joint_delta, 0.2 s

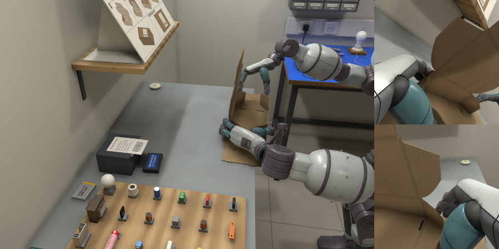R joints 9 18 2 124 39 -67 28, 554 -174 851, 7 59 -80, 99 -12 0, 87, tips 22 0 152, 29 104 157, 6 111 155. L joints 13 15 -1 103 86 -58 8, 571 74 845, -12 -96 -24, -99 12 1, 119, tips 22 23 146, 31 -139 148, 6 -137 151. Torso joints 513. Base. Camera 626 1035 1467, 14 -82 -55, -99 -17 -1

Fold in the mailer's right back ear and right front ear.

R502497492507474493508475t500519503i500482496m500488498 L500498500500498503502500t498497501i499504502m499502500
